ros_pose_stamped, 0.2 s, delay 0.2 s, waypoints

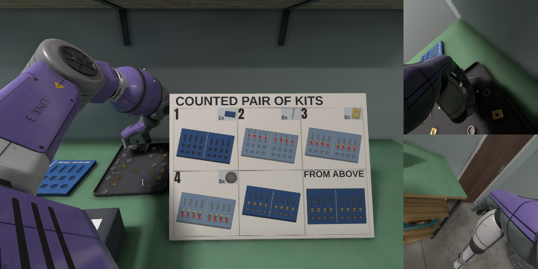R 332 -398 239, 17 0 -98, 98 0 17, 96, tips 15 -12 123, 21 106 124, 4 106 125, -13 107 122. L 442 637 8, -2 2 -100, 69 -72 -3, 0, tips 18 -38 106, 20 -51 107, 6 -44 71, -10 -40 63. Base. Head 45 27. Camera 195 65 369, 63 63 -45, 71 -71 0
right_pose: {position: {x: 0.3323, y: -0.3979, z: 0.2391}, orientation: {x: 0.703, y: 0.706, z: 0.062, w: 0.062}}
right_gripper: {position: 0.0960}
right_thumb: {thumb_x: 0.0150, thumb_y: -0.0121, thumb_z: 0.1231}
right_index: {index_x: 0.0211, index_y: 0.1057, index_z: 0.1242}
right_middle: {middle_x: 0.0040, middle_y: 0.1064, middle_z: 0.1253}
right_ring: {ring_x: -0.0125, ring_y: 0.1068, ring_z: 0.1216}
left_pose: {position: {x: 0.4423, y: 0.6375, z: 0.0084}, orientation: {x: -0.928, y: -0.371, z: 0.006, w: 0.014}}
left_gripper: {position: 0.0000}
left_thumb: {thumb_x: 0.0180, thumb_y: -0.0378, thumb_z: 0.1057}
left_index: {index_x: 0.0199, index_y: -0.0505, index_z: 0.1074}
left_middle: {middle_x: 0.0065, middle_y: -0.0435, middle_z: 0.0711}
left_ring: {ring_x: -0.0097, ring_y: -0.0404, ring_z: 0.0627}
base: {forward: 0.0000, left: 0.0000, turn_left: 0.000}
head: {pan: 0.787, tilt: 0.463}

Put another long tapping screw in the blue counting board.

right_pose: {position: {x: 0.3321, y: -0.3983, z: 0.2389}, orientation: {x: 0.703, y: 0.706, z: 0.062, w: 0.062}}
right_thumb: {thumb_x: 0.0149, thumb_y: -0.0120, thumb_z: 0.1231}
right_index: {index_x: 0.0211, index_y: 0.1056, index_z: 0.1243}
right_middle: {middle_x: 0.0039, middle_y: 0.1063, middle_z: 0.1253}
right_ring: {ring_x: -0.0126, ring_y: 0.1067, ring_z: 0.1216}
left_pose: {position: {x: 0.4421, y: 0.6374, z: 0.0255}, orientation: {x: -0.928, y: -0.371, z: 0.006, w: 0.014}}
left_thumb: {thumb_x: 0.0184, thumb_y: -0.0409, thumb_z: 0.1039}
left_index: {index_x: 0.0204, index_y: -0.0478, index_z: 0.1051}
left_middle: {middle_x: 0.0065, middle_y: -0.0435, middle_z: 0.0670}
left_ring: {ring_x: -0.0097, ring_y: -0.0404, ring_z: 0.0587}
base: {forward: -0.0006, left: 0.0002, turn_left: 0.000}
head: {pan: 0.782, tilt: 0.465}
